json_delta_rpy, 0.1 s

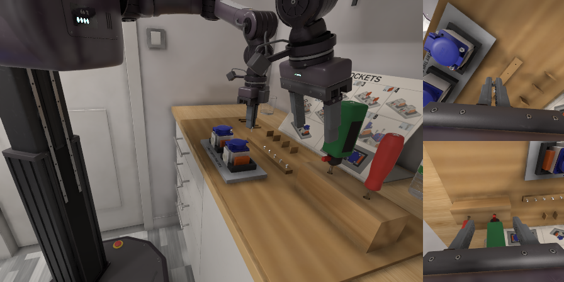R 628 -78 192, 30 16 -94, -49 87 0, 70. L 514 189 94, 2 -1 -100, 50 86 0, 6. Base. Camera 512 -476 317, -17 90 -41, 98 21 5

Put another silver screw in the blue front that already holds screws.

{"right": {"position": {"x": -0.5, "y": 0.2, "z": 0.3}}, "left": {"position": {"x": -22.2, "y": -4.3, "z": 12.2}, "rotation": {"roll": -0.2, "pitch": -0.5, "yaw": 0.0}, "grip": 0.00}}
